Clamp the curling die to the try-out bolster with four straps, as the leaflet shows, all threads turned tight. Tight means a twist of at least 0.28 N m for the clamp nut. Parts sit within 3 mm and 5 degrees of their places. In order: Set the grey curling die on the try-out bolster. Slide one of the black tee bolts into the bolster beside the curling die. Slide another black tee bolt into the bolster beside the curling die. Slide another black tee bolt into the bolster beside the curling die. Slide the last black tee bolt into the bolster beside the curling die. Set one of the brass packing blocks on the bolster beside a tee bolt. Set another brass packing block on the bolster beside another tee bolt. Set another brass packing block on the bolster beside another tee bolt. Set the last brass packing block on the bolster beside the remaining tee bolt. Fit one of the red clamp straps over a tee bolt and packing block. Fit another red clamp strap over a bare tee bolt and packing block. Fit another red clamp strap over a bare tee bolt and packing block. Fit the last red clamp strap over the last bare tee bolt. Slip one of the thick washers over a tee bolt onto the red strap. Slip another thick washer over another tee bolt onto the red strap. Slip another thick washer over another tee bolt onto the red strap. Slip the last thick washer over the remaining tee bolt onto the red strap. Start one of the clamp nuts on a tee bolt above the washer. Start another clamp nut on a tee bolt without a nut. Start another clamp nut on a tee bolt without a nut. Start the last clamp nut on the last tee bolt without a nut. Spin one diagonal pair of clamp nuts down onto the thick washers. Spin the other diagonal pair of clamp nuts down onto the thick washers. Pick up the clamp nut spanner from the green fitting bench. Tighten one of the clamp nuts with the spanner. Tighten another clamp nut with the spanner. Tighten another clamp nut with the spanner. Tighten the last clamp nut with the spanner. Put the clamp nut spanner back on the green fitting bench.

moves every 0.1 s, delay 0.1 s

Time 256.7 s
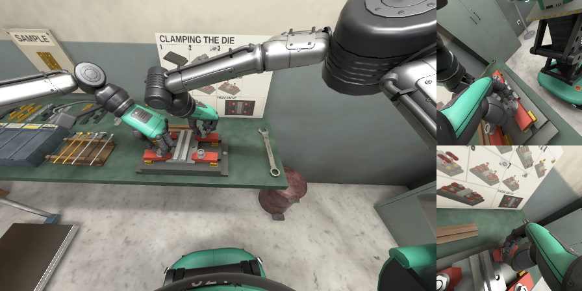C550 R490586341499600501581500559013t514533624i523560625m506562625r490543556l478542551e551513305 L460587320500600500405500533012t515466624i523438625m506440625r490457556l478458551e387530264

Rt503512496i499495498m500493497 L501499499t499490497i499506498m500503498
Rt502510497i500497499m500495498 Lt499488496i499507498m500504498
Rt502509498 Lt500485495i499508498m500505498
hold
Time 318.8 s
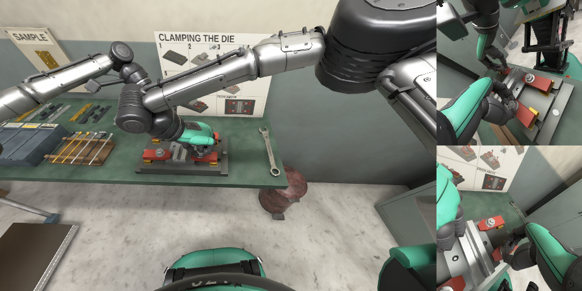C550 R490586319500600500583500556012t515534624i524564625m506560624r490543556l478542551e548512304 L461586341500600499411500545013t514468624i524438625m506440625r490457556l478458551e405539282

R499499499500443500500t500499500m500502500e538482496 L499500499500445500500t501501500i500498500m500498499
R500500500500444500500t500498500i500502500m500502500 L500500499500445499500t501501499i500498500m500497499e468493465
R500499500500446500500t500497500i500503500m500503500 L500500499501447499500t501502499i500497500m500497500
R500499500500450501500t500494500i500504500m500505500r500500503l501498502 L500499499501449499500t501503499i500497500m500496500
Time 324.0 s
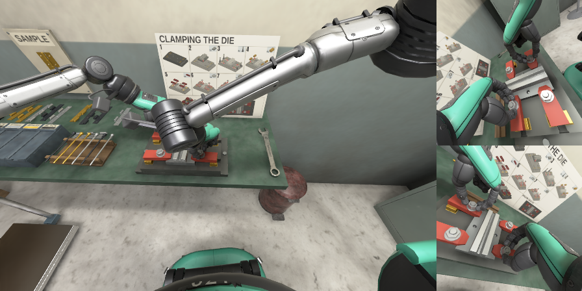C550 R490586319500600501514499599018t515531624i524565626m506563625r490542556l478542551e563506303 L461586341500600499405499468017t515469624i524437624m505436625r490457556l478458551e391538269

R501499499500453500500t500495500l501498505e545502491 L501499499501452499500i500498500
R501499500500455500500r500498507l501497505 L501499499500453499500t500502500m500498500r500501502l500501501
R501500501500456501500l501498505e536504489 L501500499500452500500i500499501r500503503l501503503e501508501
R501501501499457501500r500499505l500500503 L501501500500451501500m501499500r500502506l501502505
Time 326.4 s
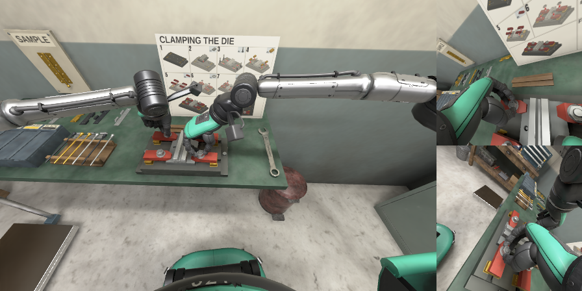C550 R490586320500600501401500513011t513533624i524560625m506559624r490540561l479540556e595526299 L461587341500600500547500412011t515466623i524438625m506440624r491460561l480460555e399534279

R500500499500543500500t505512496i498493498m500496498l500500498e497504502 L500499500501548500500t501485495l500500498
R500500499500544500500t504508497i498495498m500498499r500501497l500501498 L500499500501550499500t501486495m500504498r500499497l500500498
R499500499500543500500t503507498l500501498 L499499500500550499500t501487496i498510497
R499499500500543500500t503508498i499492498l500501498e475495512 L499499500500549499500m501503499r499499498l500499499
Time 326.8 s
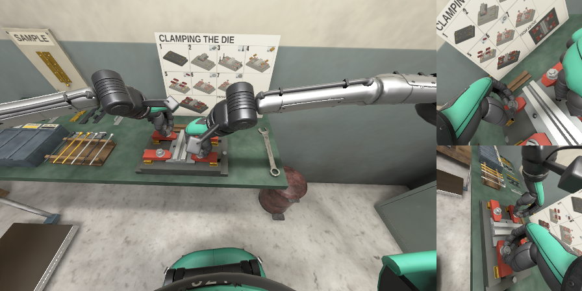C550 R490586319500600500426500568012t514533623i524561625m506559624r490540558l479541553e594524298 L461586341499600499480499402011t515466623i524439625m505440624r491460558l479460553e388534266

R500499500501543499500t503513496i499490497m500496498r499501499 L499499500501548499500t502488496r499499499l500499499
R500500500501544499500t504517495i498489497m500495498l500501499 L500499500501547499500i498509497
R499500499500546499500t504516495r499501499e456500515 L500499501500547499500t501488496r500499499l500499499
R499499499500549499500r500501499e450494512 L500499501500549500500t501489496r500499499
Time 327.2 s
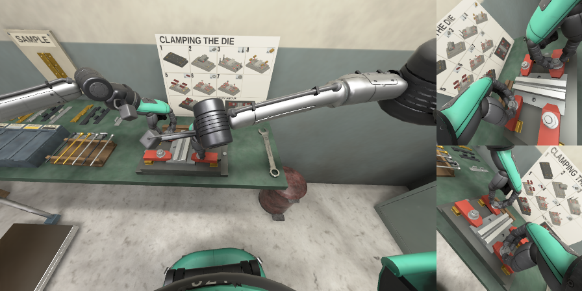C550 R490586320500600501480499598011t514533624i524560625m506559624r490541557l478542551e582524304 L461587341500600500422499437012t515466623i524439625m506439625r490459557l479459552e386536263

R499500500500552499500t504512496i498492497m500497499r500502499e449495509 L500499501500551500500
R499499499500555499500t504511497e448489504 L501499500500554499500m500503499r500499499
R499499499499557499500t504510498i499493498m500498500e448478498 L501499499500556499500
R499499499499558499500t504509498e450470492 L501499500500556500500t501486495i499510496m500504498
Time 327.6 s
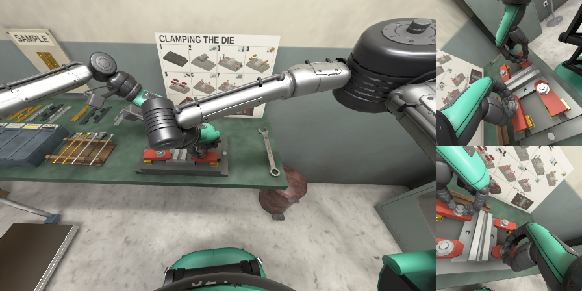C550 R490586319499600501553500585012t515533624i524560625m506559624r490543556l478542551e562521307 L461587341500600499400500507012t515467623i523439625m506440624r490458556l478458551e394539272

R499499499500548499500m501499500e462477491 L501499500500546500500t502485495m500505498
R499499499500526500500t503507498i499494498 L501498499500525500500t502483495i498512496m500506498
R499499499499508500500t503505499i499495499m501500500 Lt502482494m499507498
Rt503503499i499496499r500499501l501499501 Lt502484495i498511497m499505498
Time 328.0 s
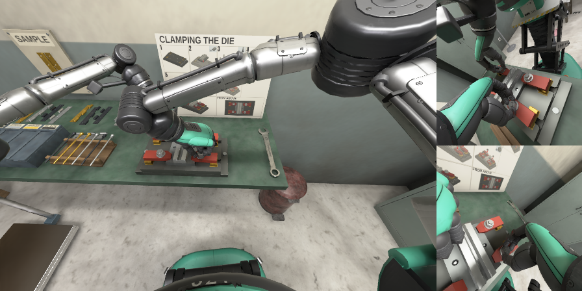C550 R490586320500600502589500546013t514532624i524560626m506560625r490543556l478542551e547513304 L461587341501600499417502556012t515467624i524439625m506440625r490457556l478458551e406540284

R499499499t503502500i499497499m500501500r500499503l501499502 Lt502485495i499510497m500504498
R499499499499490500500t501501500i499498499r500499501l500499501 L500499500500490501500t501492498i499506498m500502499
R500499499499468500500t500501500i500499500m500499500r500501499l500501499 L500499500500469501500t500499500i499500500m501500500
R500500499500450500500t499500500i500501500m500499500r500501498l500501499 L499499499500452500500t500501500i499499500m500499500
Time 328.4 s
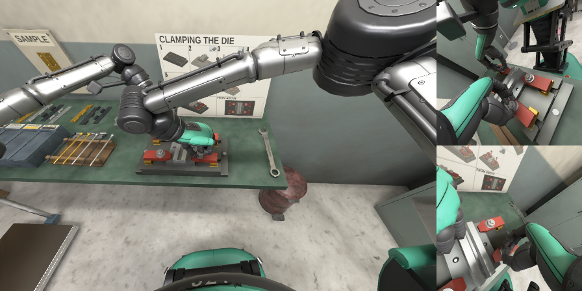C550 R490586319500600501584500555015t515531625i524561626m506561625r490542558l478541553e548513304 L461587341500600499412500547012t514467624i524439625m506440625r490457556l478458551e405539283

R500499498500443500500t499499500i500501500m500501500l500501499e537483496 L499499498501445500500t501501500i500498500m500499500e461497463
R500500499500443500500t499498500i500502500m500502500 L499500498501445500500t501502500i500498500m500498500
R500500499500446500500t500497500i500502500m500503500e546492494 L500500499500447499500t501502500i500497500m500498500
R500500500500450500500t500496500i500506500m500505500r500499502l500499501 L500499500500449499500t500503500i500496500m500496500
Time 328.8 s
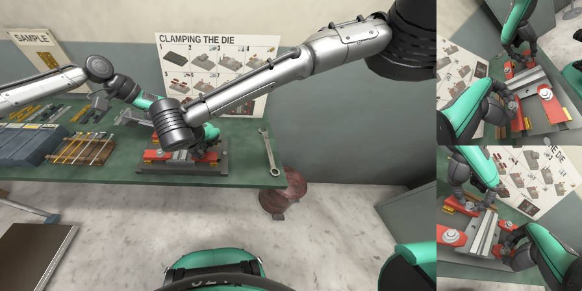C550 R490586319501600500518499598018t514530625i524563626m506563625r490543556l478542551e562507304 L461586341499600499404499472017t514470624i524437626m506437625r490457556l478458551e391538270

R500499500500453500500i500504500m500505500r500500504l501497503e544500491 L500499500501451499500m500497499
R501500500500455500500t501498500i500503499m500503500r500499504l500499503 L501500499501453500500m500497500r500501502l500501501
R501499500500456501500i500500499r500498507l501499505e538503488 L501500499500453500500t501501500r500503503l501503503e500507500
R501501500499457501500l501499504 L501500499500451500500r500502506l500502505
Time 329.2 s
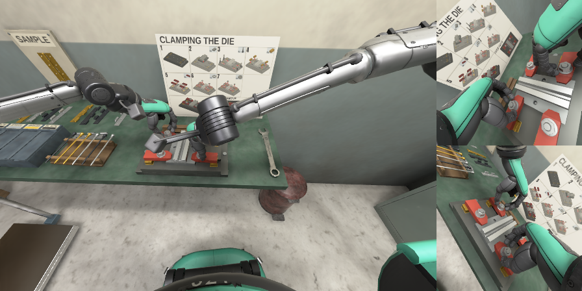C550 R490586319501600501452500588026t515526625i524568626m506568625r490542560l478540554e580508300 L461587341499600500445500417023t514472624i524433626m506434625r490458557l478459551e386535262

R501500501499459500500r500499504l501499504 L500500500500452500500m500499500r500501504
R501499502500463500500r500500502e513495492 L500499501501455500500t500501500i500499500r500500503l500500502
R501500502500466501500l500500502 L501500500500459501500r500499504l501500502
R500499502500477501500 L500500500500473501500r500500504
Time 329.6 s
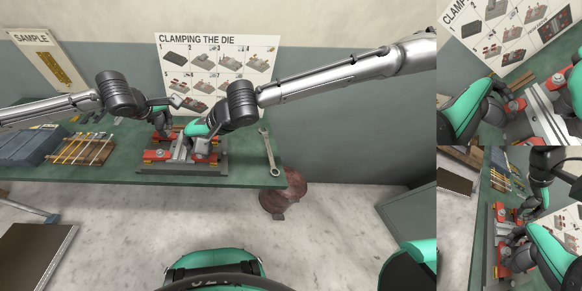C550 R490586319501600501412500547026t515526625i524567625m506568625r490540566l479539559e590508296 L461586341501600501508501400025t515473624i524433626m506433625r490460562l478461556e389538267

Re500501500 L500501500500488501500
Lr500500502l500500502
L500500499499500500500
Ll500500502
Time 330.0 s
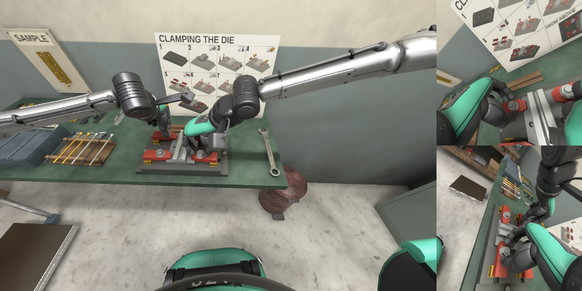C550 R490586319500600501406499534026t515526625i524567625m506568625r490540566l479539560e591507296 L461586341500600501525501403026t515473624i524433626m506433625r490460566l479461558e393538272

hold
R500500500500499500500t500502500i500499500m500498500 L500500500500499500500t500499501i500502500m500501501
R500500500500489500500t500506500i500496500m500495500e504514503 L500500500500488500500t500496501i500506500m500504501
R500500500500476500500e510534506 L500500500500475500500t500495500m500505500
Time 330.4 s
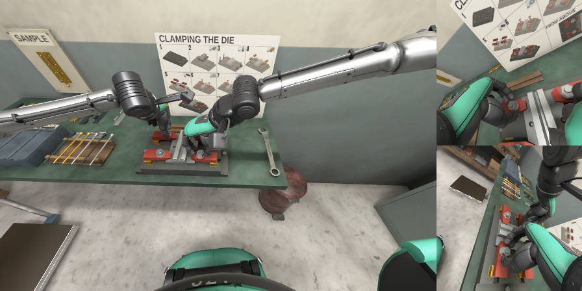C550 R490586319500600501405500532024t515527625i524567625m506567625r490540566l479539560e591507296 L461586341500600500527500404025t515473625i524433626m506433626r490460566l479461560e393538272

R501500501499468500500i500495500m500495500e508548509 L501500500499467500500i500502499m500502499
R501501501499461500500t500506498i499498499m500498499e499556511 L501500500499460500500i500502500m500502500
R500500502500453500500t501517494i499494498m500494497r500500498l500500498e487551512 L501500500499453500500t501493498i499504499m500504499e535498528
R500500500500474501500t502521492i498492497m499492496r500500497l501500497 L500500500500474501500t502484495i499509498m500509497r500500497l500500498e521485517
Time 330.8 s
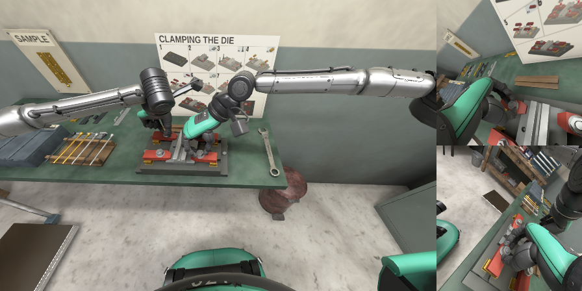C550 R490586320500600501401500483015t516532624i524562625m506562625r490540566l479539560e593525299 L461586341501600500571499430016t515469624i524438625m506436626r490460566l479461560e401539280

R500500499500513501500t502522491i498489496m499490495 L499500500500513501500t503475490i498513495m499514494l501500497
R500499498501539500500t502526489i498486495m499489495r500500497l501501497 L499499498500539500500t502478491i498511496m499513494e471489478
R499499498501544500500t503527488i498484494m500489495r500500497 L499499497500545500500t501481493i498508497m499511495r500500497l501499497
R499499499500542500500l500500498 L499499499500545500500t500485495i499507498m500510496
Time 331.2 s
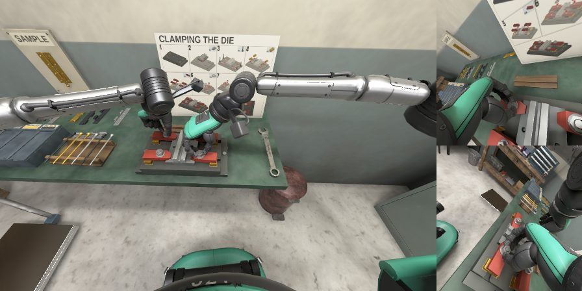C550 R490586320500600501400500503011t515535623i524562625m505560624r490540562l479540556e594529299 L461587341500600500557500418009t517464623i523442625m505438625r490460563l479461557e401535280

R500500499500542500500t504525489i497486495r500500497l500500498e501490498 L499500500500546500500t499487496i499507498m500509496r500500497l500500498
R500500499500543499500t504522491i497488496m500490496l500500498 L499499500501549499500t498489496i499505498m501507497r500500497l500500498
R499499499500543500500t504520493i498489496m500492497r500501497l500501498 L499499500501550499500t497491498i499504499m501506498l500500498
R499499500501543500500t504518494i498489497l500501498 L499499500501550499500t497493498i499503499m500505498r499499497l500499498
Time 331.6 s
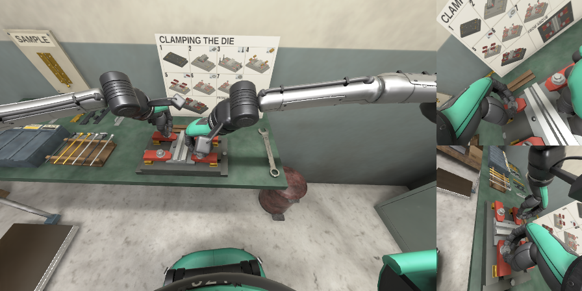C550 R490586319500600500420500559011t514535623i523562625m506560624r490540559l479540553e595524298 L461587341500600499493499400010t517465623i524441625m506438625r491460560l479460554e390534268

R499499500501543499500t504515495i498491497m500494498 L499499500501549499500t497495498i500502499m500504498l500499498
R499499500501543499500t503513495i498492497m500495498r499501498l500501499 L499500501501548499500t498496499i500501500m500503499
R499499500500544499500t503511496i499494498m500496498l500501499e460499515 L499500502501547499500t498497499i500499500r500498499
R499499500500547499500t502510497i499493498m500497499e452493513 L499499502501548499500t498494498i500501500m500504498r500499500
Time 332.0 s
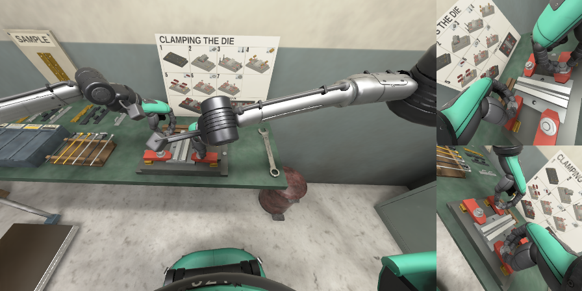C550 R490586319500600500469500595012t515534624i523562625m506560624r490541557l478541552e585524303 L461587341499600499431499428012t516466624i524441625m506438625r490459557l478459552e386536262

R499499500500549499500t503514495i499491497m500495498r500502499e451495511 L499500501500550499500r500499500l500499500
R499499500501552499500t503517494i498490497m500494498e448492507 L500499502500553499500r500499499
R499499500500556499500e446485502 L501499501500555499500t498493498i499502499m500505498
R499499501500558499500m500493497e448479497 L501499501501556499500t498491497i499503499m500506498
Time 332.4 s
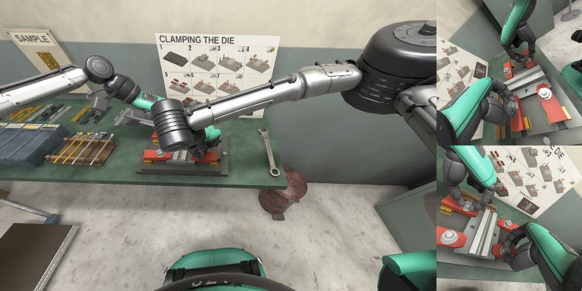C550 R490586319499600500540500592012t515534624i524562625m506560624r490543556l478542551e566522307 L461587341500600499400500492011t516466624i524441625m506438625r490457557l478458552e391538270

R499499500500557499500i499490497e453475492 L502500501501556499500t498489497l500500499
R499498500500541499500e467481492 L502499501500541499500
R499498500500519499500 L502499501500519500500
Rt503515495m499494498 L502499501500505500500t497490497
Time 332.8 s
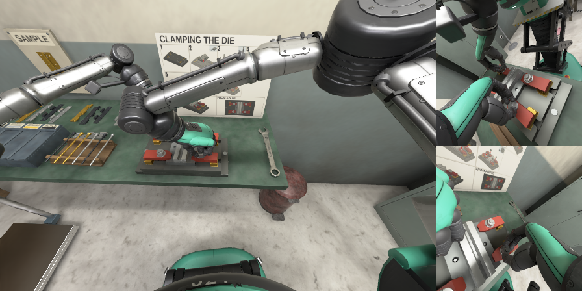C550 R490586319500600501588500547011t515534623i524562625m506560624r490543556l478542551e548513305 L461587341501600499416501554011t516466624i523442625m507439625r490457556l478458551e405540283

Lt497492498i500501500m500504499
Rt504514496i498491497m500495498 Lt497494498m500503499
Rt504513496 Lt497495498i500500499
Rt504512496i498492497m500496498 Lt497497499i500499500m500502499r500500501l501500501
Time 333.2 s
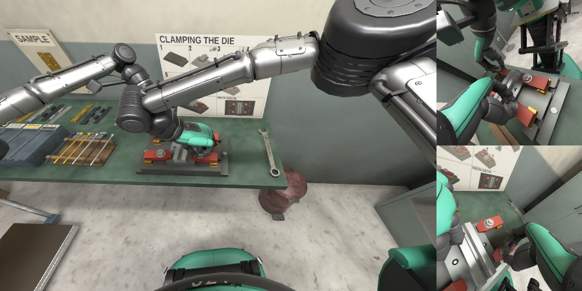C550 R490586319500600501589499546011t515534624i524562625m506560624r490543556l478542551e547513305 L461587341500600499417501555011t516466624i524441625m507438625r490457556l478458551e406539284

Rt503511497m500497499 Lt497498499r500501502l501501502
Rt503510497i498493498 Lt497494498i500501500m500503499
R500499500500494500500t502507498i499495498m500498499 L502500500500494500500t498495498m500502499
R500499500500473501500t500502500i500499500m500499500 L502500500501474500500t500499500i500501500m500501500r500499499l500499499
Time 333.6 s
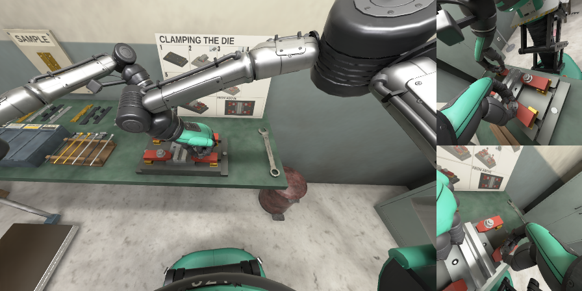C550 R490586319500600501589499546012t515534624i524562625m506560625r490543556l478542551e547513304 L461587341500600499416501555012t516467624i524441625m507438625r490458558l479459552e406539284

R500499500500453501500t500499500i501500500m500501500e526483497 L501500500501455500500t500501500i500499500m500499500
R500498500500443500500t500499500i500501500m500502500 L500499500501446499500t500501500i500498500m500498500e461498463
R500499500500443500500t500499500i500502500m500502500 L499500500500445499500t501502500i500497500m500498500
R500499500500446500500t500498500i500503500m500503500 L499498500500446499500t501502500i500497500m500498500
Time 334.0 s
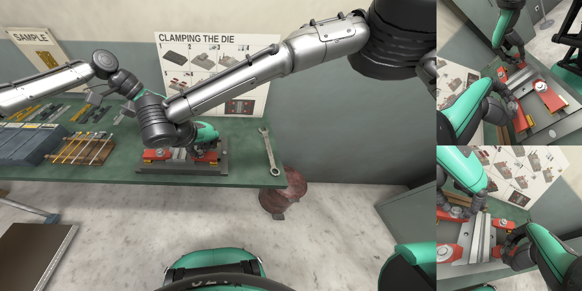C550 R490586319500600500541499591016t515532624i524563625m506562625r490543556l478542551e556507304 L461586341500600500400500495017t515470624i524439625m507436625r490457557l478458551e395540274

R501501499500449500500t500496500m500503500 L500501499500449499500t501503500i500496500m500497500e480489474
R501500499500452500500e544499491 L501499499501451499500t500503500r500501501l500501501
R501500500500455500500m500502500r500499502l500499501 L501499499501453500500i500497500r500502503l500502503
R501500500500456501500t500498500r500496504l501497503 L502499499500453500500t499501500r500501503l500501504e499506498
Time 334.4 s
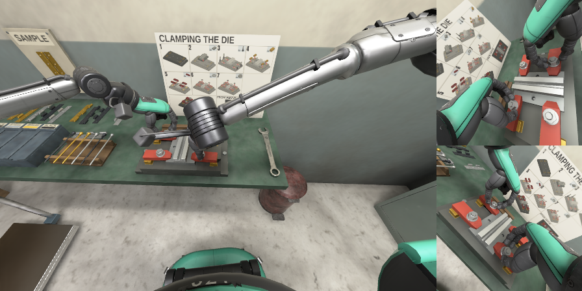C550 R490586319501600501469500595022t515528624i524566625m506565625r490543556l478542551e575506301 L461586341500600500429500429023t516472624i524435625m507433625r490457557l478459552e386535263

R501500500500456501500i499501500m500501500r500499505l500499504 L501500500500451500500t499501500r500503504l500501503e505515507
R502500501499458500500r500499503l500499503 L500500501500451500500i500499500r500501506
R501500501499462500500m500501500r500501505l500501504e514497492 L500499502500455500500m499500500l500500502
R501500501499465501500l501499504 L500499501500458500500l500500503
